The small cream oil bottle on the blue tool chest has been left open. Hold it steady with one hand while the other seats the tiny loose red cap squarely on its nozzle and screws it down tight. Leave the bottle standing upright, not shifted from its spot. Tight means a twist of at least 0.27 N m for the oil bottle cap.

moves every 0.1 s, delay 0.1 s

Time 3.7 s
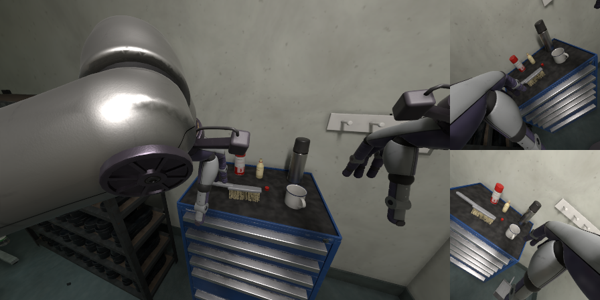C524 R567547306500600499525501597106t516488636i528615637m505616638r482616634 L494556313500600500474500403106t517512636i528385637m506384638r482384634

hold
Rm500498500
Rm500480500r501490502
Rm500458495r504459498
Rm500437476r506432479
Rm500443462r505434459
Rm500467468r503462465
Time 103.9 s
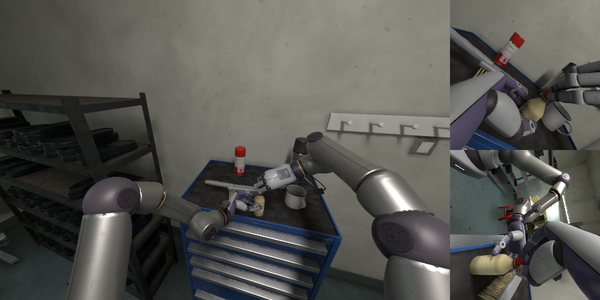C524 R536601372463579550411485458005t516535636i524564638m505547628r489528570 L534617372597521510510501400034t517474637i525424638m506425638r486428633

Rm500508506 Li500519494r498502500
R500503501m500509506 Li500519494r498502500
R500506501 Li500519494r498502500
R500509501 Li500519494r498503499
R499511501m500504505 Li500519494r498503499
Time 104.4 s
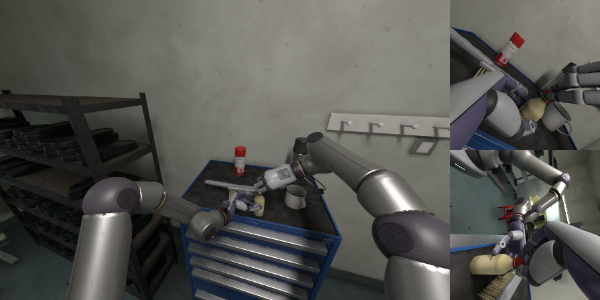C524 R536601372463578550411485458005t516535636i524564638m506548628r489528570 L534617372597521510510501400033t517474637i525424638m505425638r486428634

R499514501m500505505 Li500519494r498503499
R499516501 Li500519494r498502500
R499518502m500507506 Li500519494r498502500
R499519502m500508506 Li500519495r498502500
R499519502m500509507 Li500519495r498503499
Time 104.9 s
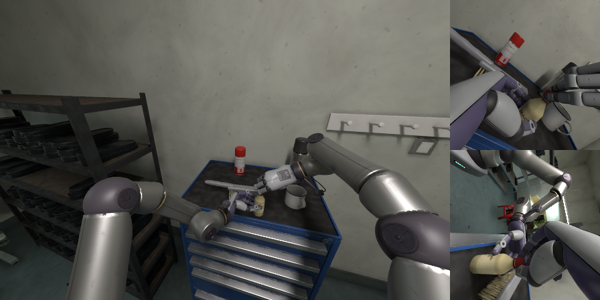C524 R536602372463577552410485458005t516534637i524563637m506547627r489528570 L535617372597521510510501400033t517474637i525424638m506424638r486428634

Li500519495r498503499
Li500519494r498502500
Li500519494r498502500
R499519502 Li500519494r498502500
R499521503 Li500519494r498503499
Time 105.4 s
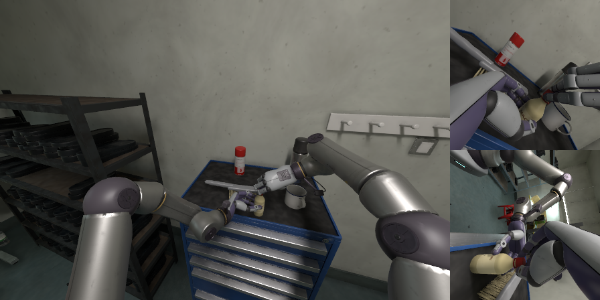C524 R536602372463577552411486458005t515534636i524563637m506547626r489528570 L535617372597521510510501400033t517474637i525424638m506424638r486428634

R499523503 Li500519494r498503499
R499524502 Li500519494r498502500
R499525502 Li500519494r498502500
R499525502496504499500 Li500519495r498502500
R498525502496510499500 Li500519495r498503499
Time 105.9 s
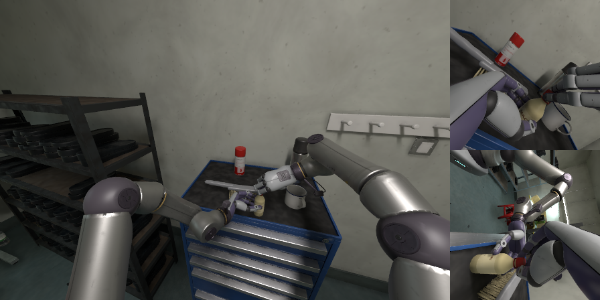C524 R535602372463577553411486458005t514534636i523563637m505547625r489528570 L535617372597521510510501400033t517474637i525424638m506424638r486428634

R498525502496512500500 Li500519495r498503499
R499525502496512500500 Li500519494r498503499
R499525502496512500500 Li500520494r498502500
R499525502497513499500m500502504 Li500520494r498502500
R498525502497513499500m500501503 Li500519494r498502500
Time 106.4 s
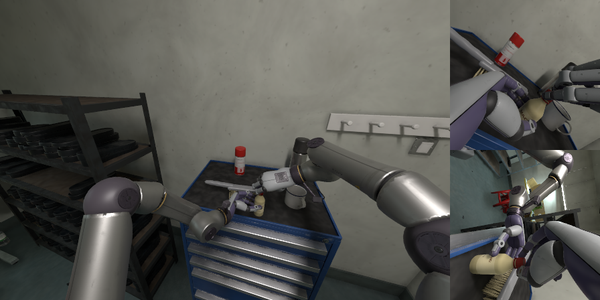C524 R535602373474577559404485478005t513533636i523563637m506547625r489528570 L535617372597521510510501400033t517474636i525424638m505424638r486428634

R499524502496511500500m500500503 Li500519494r498503499
R500524501496507500500m500499502 Li500519494r498503499
Rm500498502 Li500519494r498503499
Li500519494r498502500
Li500519494r498502500
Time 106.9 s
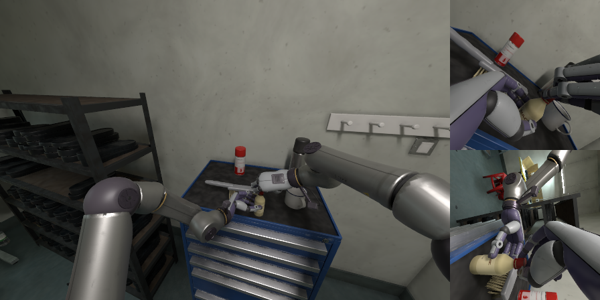C524 R535602373485577562401485494004t512533636i523561636m506546623r489528570 L535617372597521510510501400033t517474636i525424638m505424638r486428633

R501523502497501500500 Li500519494r498502500
R501523502497504500500 Li500519494r498503499
R500523502497507501500 Li500519494r498503499
R500523502497509501500 Lt500471491i500519494r498502500
R500523501497510500500 Li500519494r498502500
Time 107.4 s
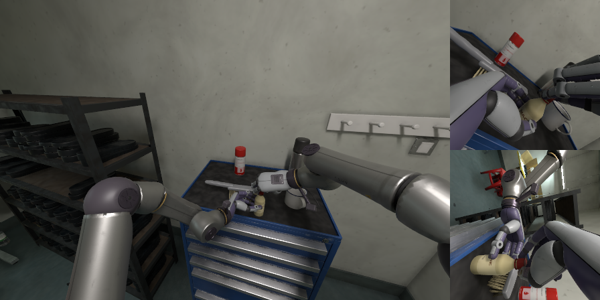C524 R535603373488577563401485500002t510533636i523561636m506543621r489528570 L535617372597521510510501400033t517474636i525424638m505424638r486428633

R500523501497507500500 Li500519494r498502500
Li500519494r498503499
Li500519494r498503499
Li500519494r498503499
Li500519494r498502500
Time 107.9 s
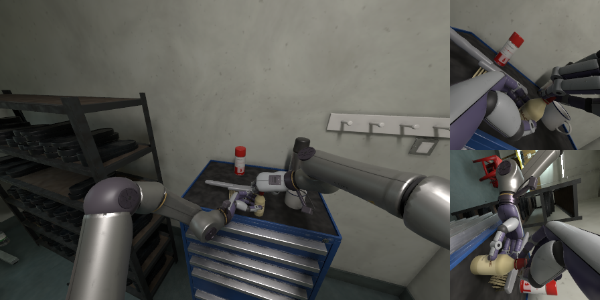C524 R535603373495577563402485510002t510533636i523561636m505542620r489528570 L535617372597521509509501400033t517474636i525424638m506424638r486428634

R501523501497503501500 Li500519494r498502500
R500523501497505501500 Li500519494r498502500
R500524501497506501500 Li500519494r498503499
R500524501497507501500 Li500519494r498503499
Lt501471491i500519494m500512495r498503499
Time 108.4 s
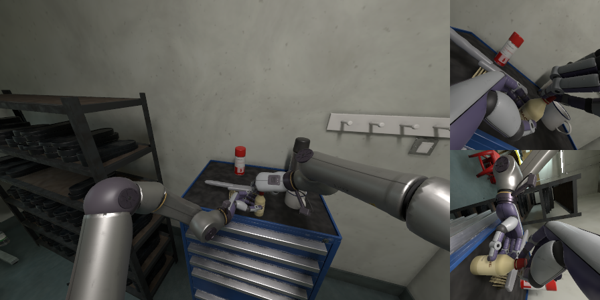C524 R535603373498577563402485516002t510533636i523560636m506542620r489528570 L535617372597521509509501400033t517474636i525424638m506424638r486427634

Li500519494r498503499
R500524501497501501500 Li500519494r498502500
Li500519494r498502500
Li500519494r498502500
Li500519494r498503499
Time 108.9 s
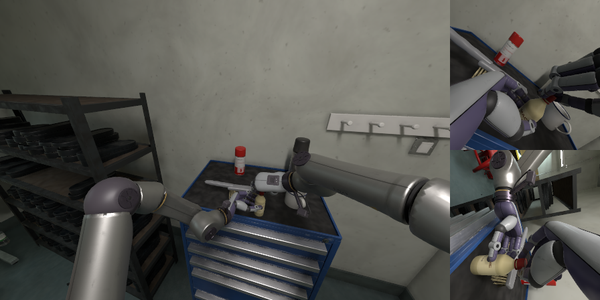C524 R535603373501577563403485520002t510533636i523560636m505542620r489528570 L535617372597521509509501400033t517474636i525424638m505424638r486427634

R500524501497503501500 Li500519494r498503499
R500525501497506501500 Li500519494r498503499
R499525500497507500500 Li500519494r498502500
R499525500497507501500 Li500519494r498502500
R499524499497505501500 Li500519494r498502500
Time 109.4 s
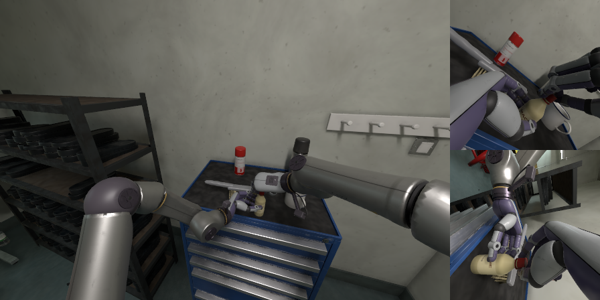C524 R535603373506577563405485527001t510533636i523561636m505541619r489528570 L535617372597521509509501400033t517474636i525424638m505424638r486428634

R499524499497502501500 Li500519494r498503499
Li500519494r498503499
Li500519494r498503499
R499523499t509526492i498478490m500504505 Li500519494r498502500
R499517499497497501500t503510498i499492497m500502502 Li500519494r498502500
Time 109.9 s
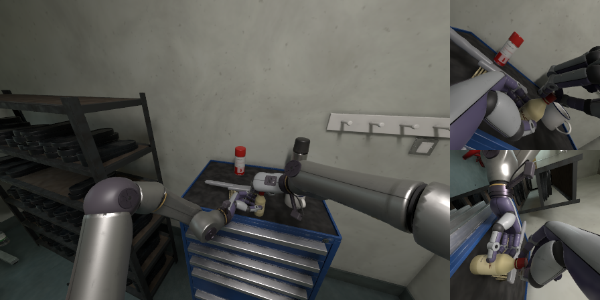C524 R535603373508577563406485531001t510533636i523561636m506541618r489528570 L535617372597521509509501400033t517474636i525424638m506424638r486428634

R500509499497495501500t500499500i500500499m500499500 Li500519494r498503499
R500503499497495501500t500498500i500500499m500499500 Li500519494r498503499
R500497500499496501500t501498500i500501500 Li500518495r498503499
R501492500500497501500t501498500i500501500 Li500518495r498502500
R501490500500497500500t503496500i501506500m500498495r500500505 Li500518495r498501500
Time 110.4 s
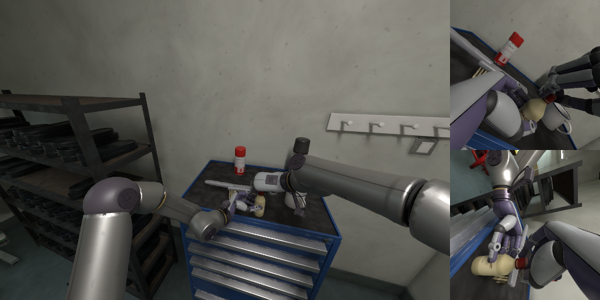C524 R535603372504579562404485524005t509531636i524564636m506541618r489528570 L535617372597521509509501400033t517474637i525425638m505425638r486429633

R500492500500498500500t504491500i501514501m500497490r500501510 Li500518495r498502500
R500495500500499500500t505487500i502520501m500497487r500501510 Li500518495r498502500
R500497500500499500500t504485500i502519501m500498492r500502510 Li500518495r498502500
Rt503489501i501513501m500499494r500502508 Li500518495r498502499
Rm500499494r500502506 Li500518495r498503499
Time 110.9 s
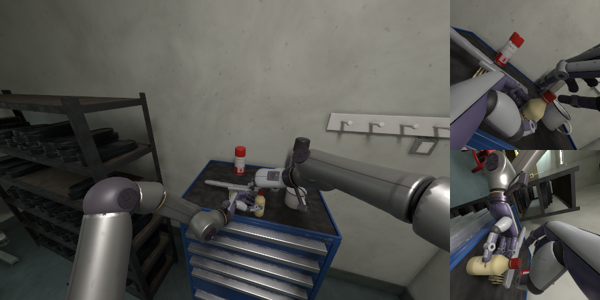C524 R535599372501579562403485521027t515517636i526585638m506537605r489529582 L535617372597521509509501400033t517474637i525424638m505425638r486428634

Li500518495r498502500
Rm500500497 Li500518495r498502500
Rr500500501 L500500500500500500500i500518495r498502500
Rm500500499 Li500518495r498503499
Li500518495r498503499
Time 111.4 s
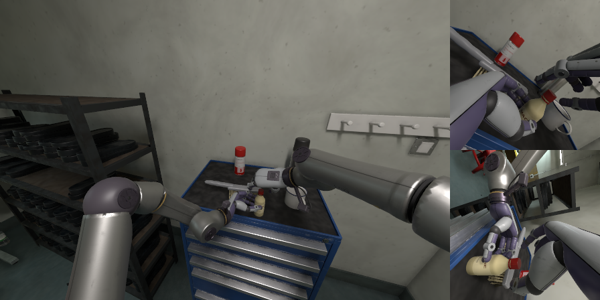C524 R535599372501579562403485521036t516511637i526591639m506536599r489531588 L535617372597520509510501400033t517474637i525424638m506425638r486429634

Li500518495r498503499
Lt500473492i499517495m500510496r499502500
R501491500 Lt500487497i500508498m500504498r499501500
R502479500 Lt500501500i500499500m500499500r500499500
R504479500495504506500 Li500499500m500499500
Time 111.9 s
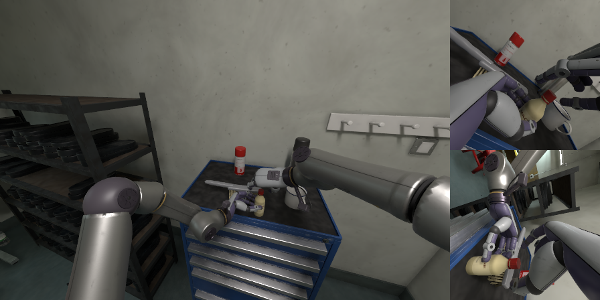C524 R535598372501579562403485521036t516511637i526591639m506536599r489530588 L535617372597520509509501400034t517475637i525424638m506425638r486429634

R507488502488510513500 Lt500501500i500498500m500498500r500498500
R509496503484514518500 Lt500501500i500498500m500498500r500497500
R510500502483516520500 Lt500503500i500497500m500496500r500496500
R511502502483516520500 L493499499t499508500i501492500m500491500r499489500
R511503503483516520500 L484498498t499512500i501487500m500487500r499484500
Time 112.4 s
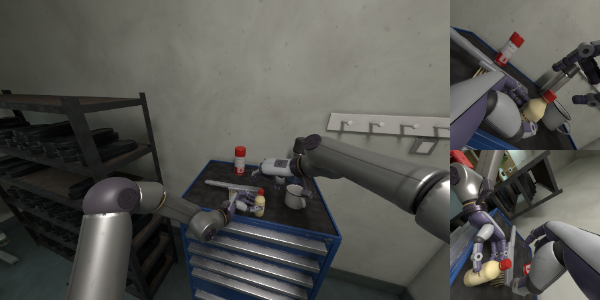C524 R539592372491589544415470544036t516511637i526591639m506536599r489530588 L535618372597521509510501400041t517478637i525421638m506421638r486425634

R511504503483515519500 L474495496i501490500
R512505502483515519500 L467491493t500505500r499492500
R512505501482516520500 L464486489
R512505501482516520500 L468483486
R512505502483515519500 L473483485
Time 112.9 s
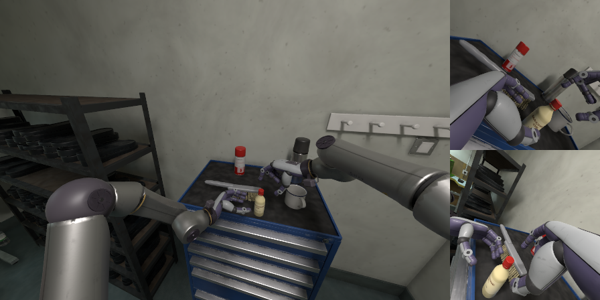C524 R544594372465592519447464577036t516511637i526591639m506536599r489530588 L520613369597520510510501400065t516489637i526408638m506408638r485408634

R512505502483515519500 L479484486
R512506501483516520500 L484488489
R512507500483516520500 L488491492
R510508500483515519500 L494495495
R507509500483515519500 L498498498
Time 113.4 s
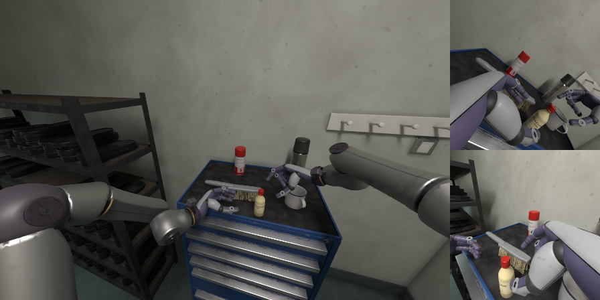C524 R549597373436577505485481597036t516511637i526591639m506536599r489530588 L509606362597520510510501400065t516489637i526408638m506408638r485408634

R502515500487512514500
R498522501493507508500
R494524501497502503500
R493520500499500501500
R495511500
